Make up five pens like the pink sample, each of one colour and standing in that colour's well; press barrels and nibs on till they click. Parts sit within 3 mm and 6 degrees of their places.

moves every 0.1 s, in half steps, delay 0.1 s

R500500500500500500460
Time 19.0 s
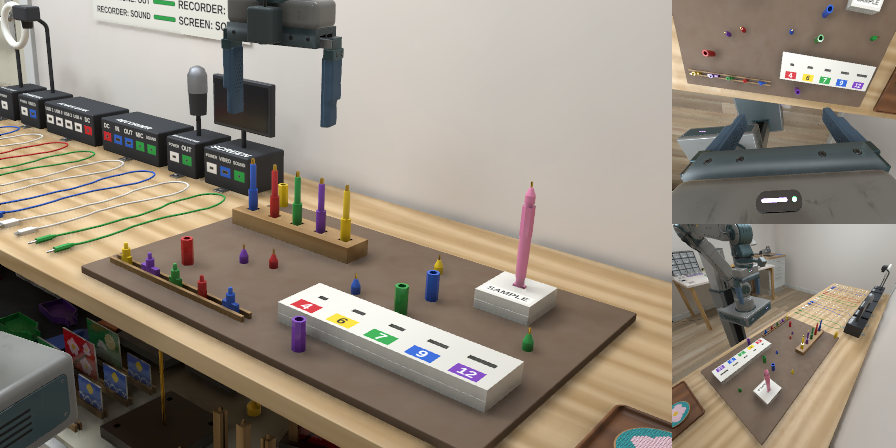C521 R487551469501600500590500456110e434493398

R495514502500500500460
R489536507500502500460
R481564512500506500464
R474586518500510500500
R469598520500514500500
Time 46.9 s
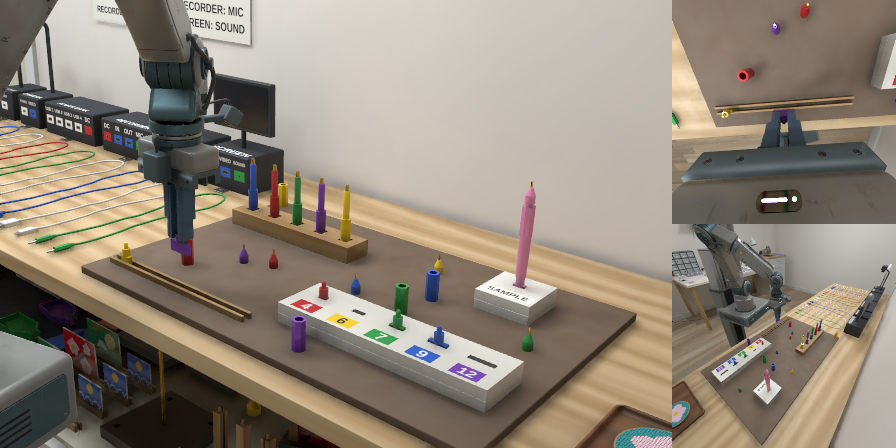C521 R456600495500600501577501437010e445494420

R591498445
R591498445
R591496446
R591496446
R591496446
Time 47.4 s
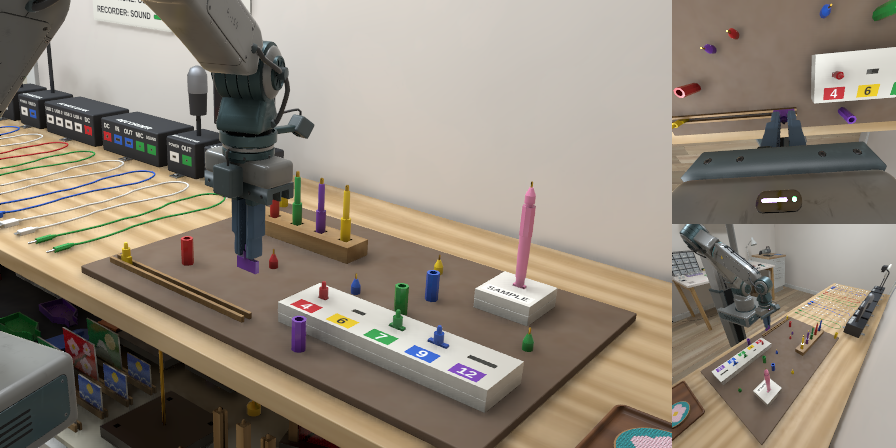C521 R481599481500600501577500437010e450500408

R591498445
R591498445
R591496446
R591496446
R591496446
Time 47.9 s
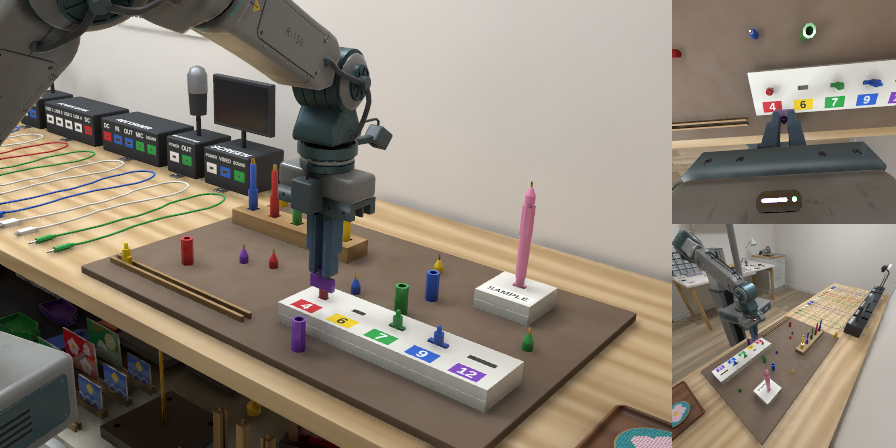C521 R507598465500600500577500437010e456508400

R592496447
R591498446
R591498446
R591500446
R588508448
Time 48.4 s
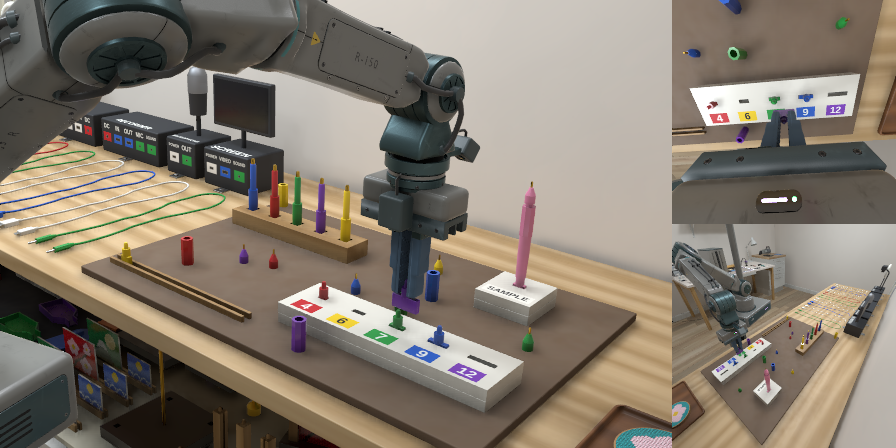C521 R529597452500600500577500437010e464519398

R580518453
R560524465
R539524476
R519514490
hold
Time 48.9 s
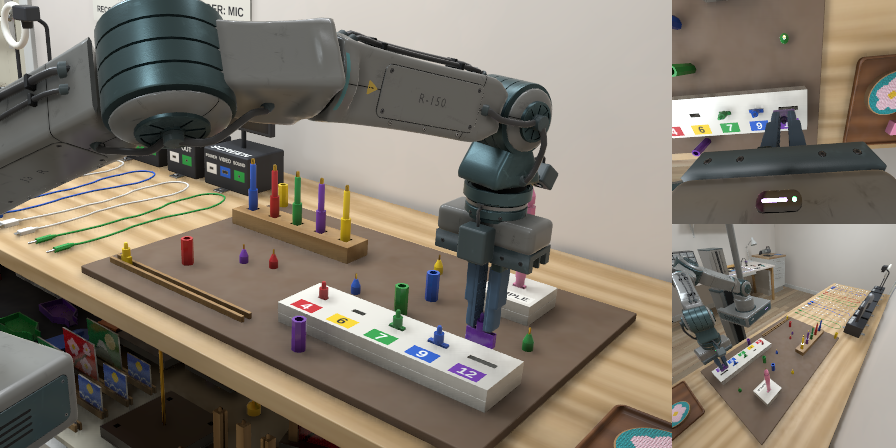C521 R545602442500600500577500436010e470528399

R500500500
hold
R500500500
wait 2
R498502499
R497504497
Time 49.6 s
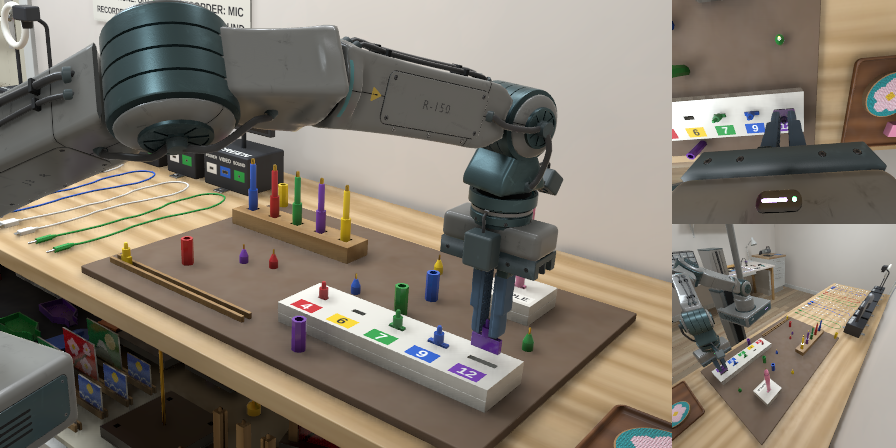C521 R546603442500600500577500436010e470528399

R496508494
R498510495
R499510497500502500500
R498510499
R498512499
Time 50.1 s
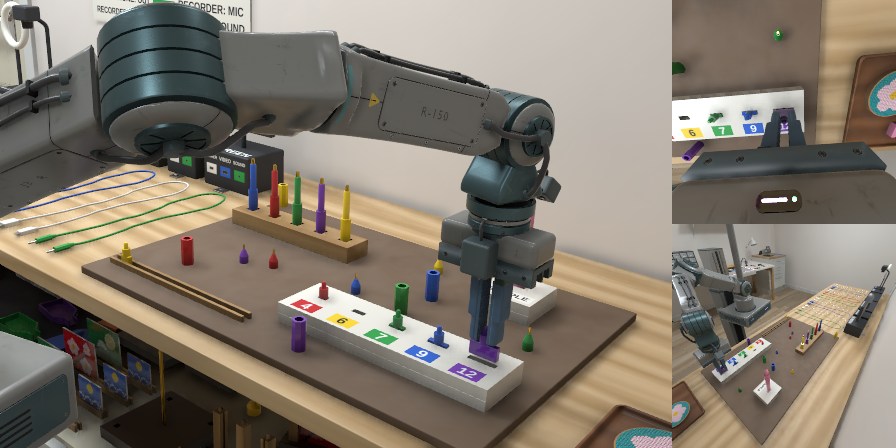C521 R545605441500600500577500436010e470529397

R500512500
R500512500
R499512502
R500512500
R500512500
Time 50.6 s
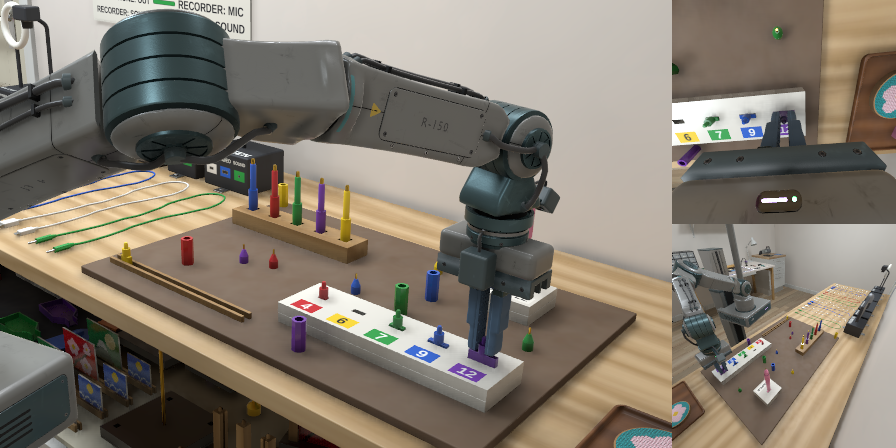C521 R545608441500600500577500436010e471530397

R500508500
hold
hold
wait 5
R500500500500500500524
hold
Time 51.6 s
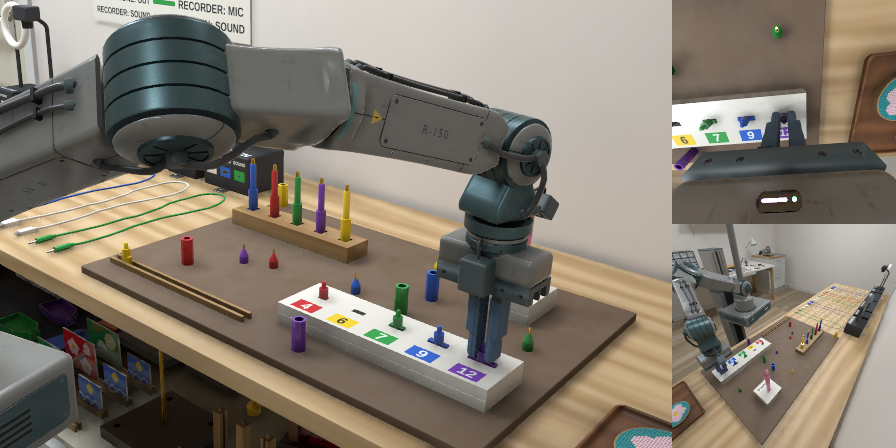C521 R545609441500600500577500436015e471531397

hold
hold
R500496500
R497476501
R489456507
R464452523
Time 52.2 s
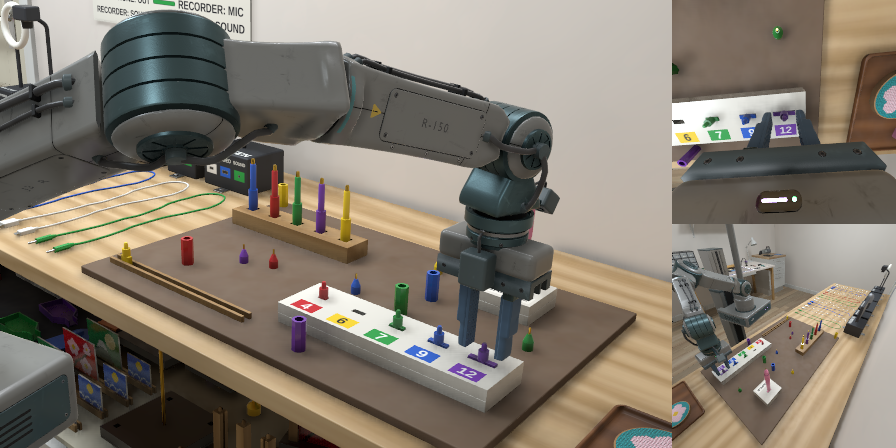C521 R544605441500600500577500436034e470528397

R438460541
R419476551
R411494554
R411504556
R411504556
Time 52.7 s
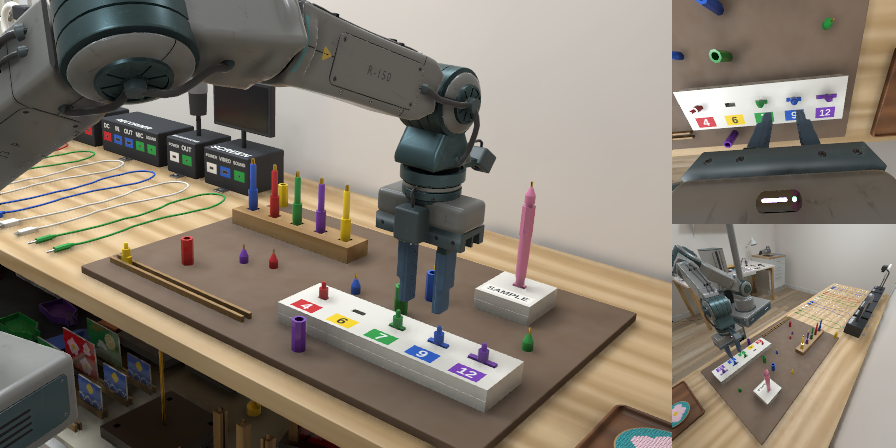C521 R524600454501600500577499436034e461516397

R411502556
R409502555
R410502558
R410502558
R411502556
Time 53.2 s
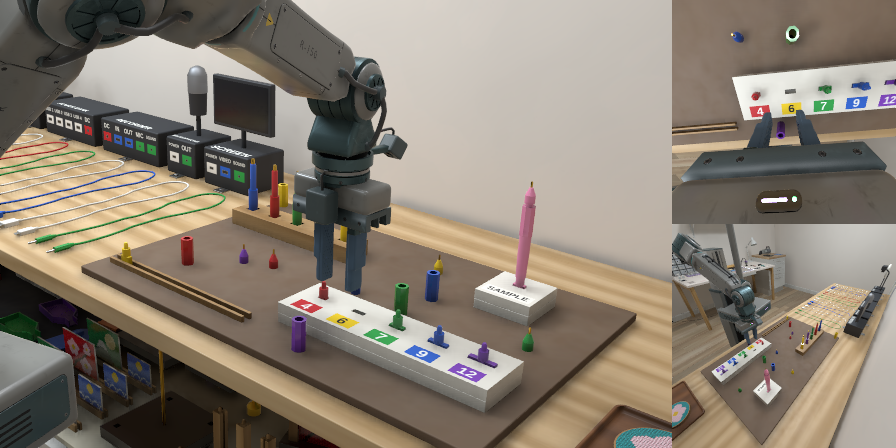C521 R500600469501600500577500436034e455507402

R411504556
R411504556
R411502556
R411502556
R411502556
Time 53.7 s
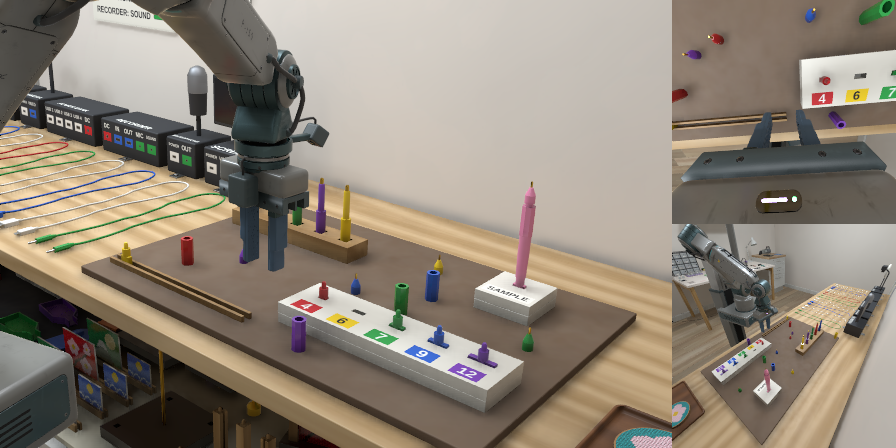C521 R476601484500600500577500436034e451499412

R411504556
R411502556
R410502558500498500500
R411502556
R411504556
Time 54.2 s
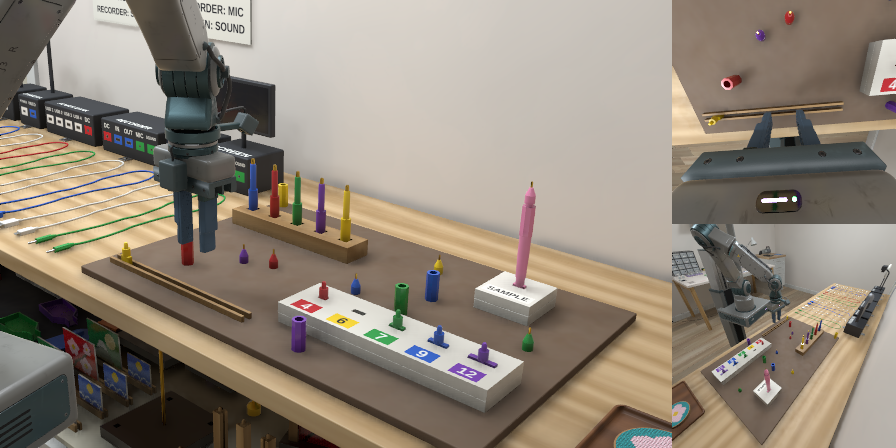C521 R452602499501600500577499437034e447494426

R412504557
R413510555
R419514551
R438514539
R458512527
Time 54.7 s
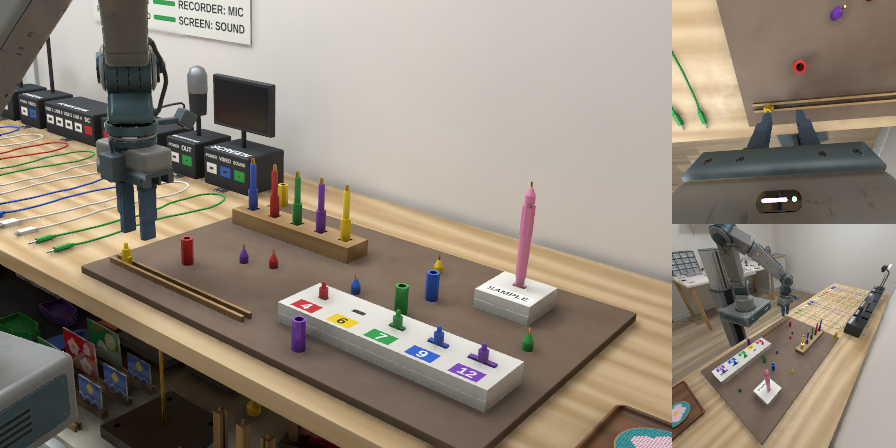C521 R431605513500600500577500437034e444493443

R478508513
hold
hold
hold
R502512501
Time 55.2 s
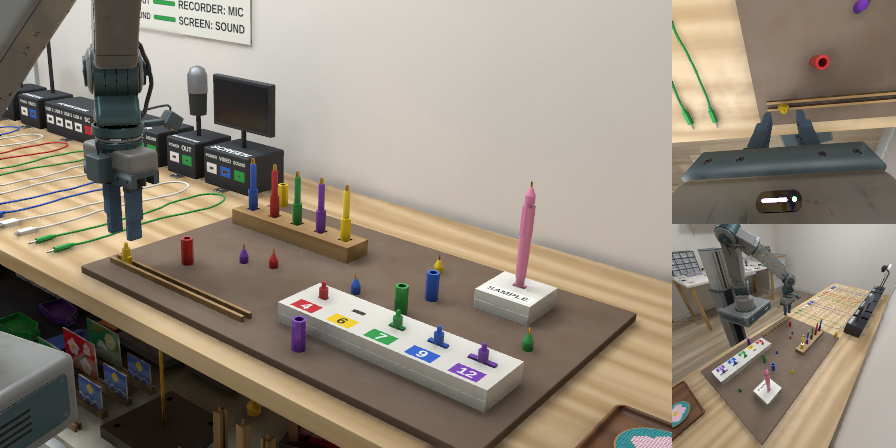C521 R428606514500600500577500437034e444494446

R501526503
R501530503
R500526500
R500518500
R502510501
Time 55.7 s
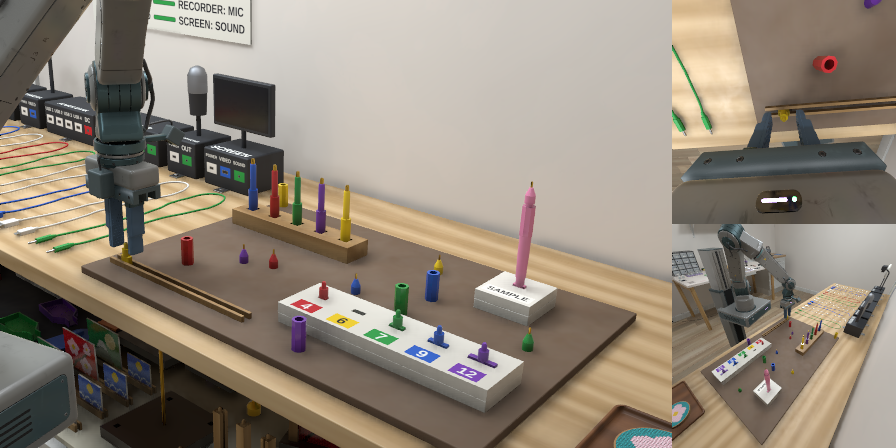C521 R428612515500600500577500437034e447496450

hold
hold
R500500500500500500466
hold
hold
hold
